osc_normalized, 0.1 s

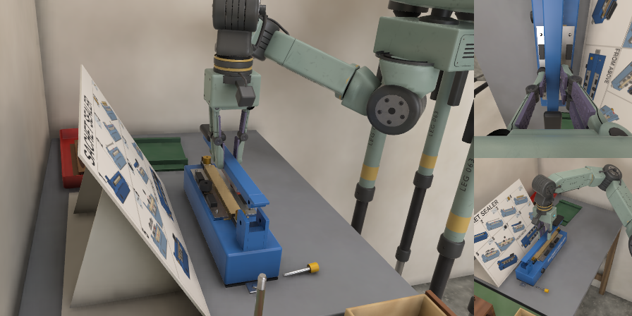R 643 6 903, -1 0 -100, 98 -20 -1, 24. Base. Camera 986 619 1201, -47 -79 -40, -87 48 7

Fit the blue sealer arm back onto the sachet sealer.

[0.002, -0.002, -0.005, 0.000, 0.000, 0.000, 0.99, 0.000, 0.000, 0.000]
